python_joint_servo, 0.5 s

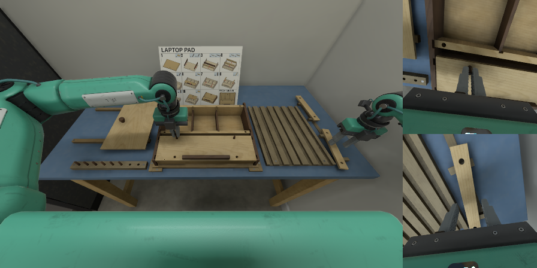R joints 111 91 -116 105 -91 85 25, 448 -584 36, 0 1 -100, -20 -98 0, 46. L joints 90 36 -88 121 -90 91 84, 464 101 82, 0 -1 -100, 0 -100 1, 7. Torso joints 585. Base. Head 0 52. Camera 129 -2 505, 62 0 -79, 0 -100 0
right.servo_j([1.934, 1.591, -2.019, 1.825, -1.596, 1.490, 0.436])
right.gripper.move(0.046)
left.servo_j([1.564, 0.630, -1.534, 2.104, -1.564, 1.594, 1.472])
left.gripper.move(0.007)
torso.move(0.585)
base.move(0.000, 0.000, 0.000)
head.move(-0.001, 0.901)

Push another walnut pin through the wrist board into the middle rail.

right.servo_j([1.935, 1.590, -2.018, 1.825, -1.595, 1.491, 0.436])
left.servo_j([1.553, 0.630, -1.542, 2.105, -1.577, 1.587, 1.473])
left.gripper.move(0.000)
